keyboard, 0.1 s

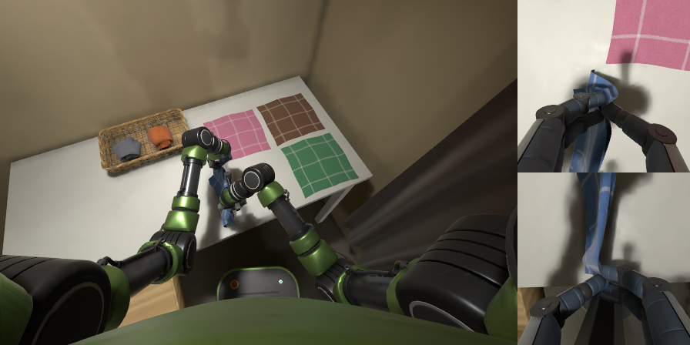R -96 789 282, -14 99 10, 91 9 40, 0, tips 0 -6 142, 12 5 145, -12 5 145. L -162 826 476, -14 99 6, 91 10 39, 0, tips 0 6 143, 12 -6 145, -12 -6 145. Base. Head -3 62. Camera 1724, 0 88 47, 100 0 0

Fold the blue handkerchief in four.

R> d4 f2 w1 L> d5 f2 w2 j1
